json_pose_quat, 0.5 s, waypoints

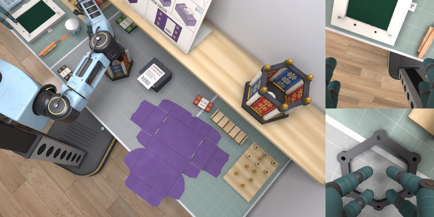R 539 -28 46, 0 0 -100, 97 23 0, 17, tips 19 -17 131, 19 16 131, -19 16 131, -19 -16 131. L 326 323 189, 0 0 -100, 0 -100 0, 112, tips 19 66 131, 19 -66 131, -19 -66 131, -19 66 131. Base. Camera 8 -654 1154, 25 12 -96, 43 -90 0
{"right": {"position": [0.539, -0.028, 0.046], "rotation": [0.000, -0.619, -0.785, 0.000], "gripper": 0.017, "thumb": [0.019, -0.017, 0.131], "index": [0.019, 0.016, 0.131], "middle": [-0.019, 0.016, 0.131], "ring": [-0.019, -0.016, 0.131]}, "left": {"position": [0.326, 0.323, 0.189], "rotation": [0.001, 1.000, 0.000, -0.001], "gripper": 0.112, "thumb": [0.019, 0.066, 0.131], "index": [0.019, -0.066, 0.131], "middle": [-0.019, -0.066, 0.131], "ring": [-0.019, 0.066, 0.131]}, "base": [0.000, 0.000, 0.000]}

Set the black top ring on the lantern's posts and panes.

{"right": {"gripper": 0.112, "thumb": [0.019, -0.095, 0.112], "index": [0.019, 0.094, 0.113], "middle": [-0.019, 0.094, 0.113], "ring": [-0.019, -0.094, 0.113]}, "left": {"position": [0.327, 0.323, 0.189], "rotation": [0.000, 1.000, 0.000, -0.001]}}
